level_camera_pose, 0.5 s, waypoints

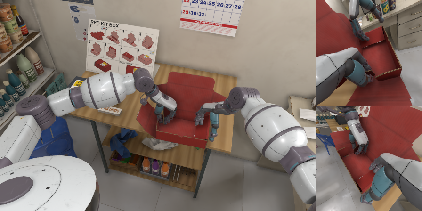R 219 817 641, -19 94 -30, -34 22 91, 96, tips 21 0 153, 30 116 154, 5 116 154. L 45 879 742, -8 99 -7, -99 -8 -7, 0, tips 21 -45 153, 30 -61 153, 6 -64 152. Base. Camera 1720, 1 72 69, 100 -2 0
R555704410481594470466522591096t500500500i500500500m500500500 L511720435492599493401492493000t500500500i500500500m500500500 B500500500

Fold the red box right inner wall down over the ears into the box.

R559708411495597475438517577095m500498501 L511725436491599490401490493000t502485495i499508497m500502499
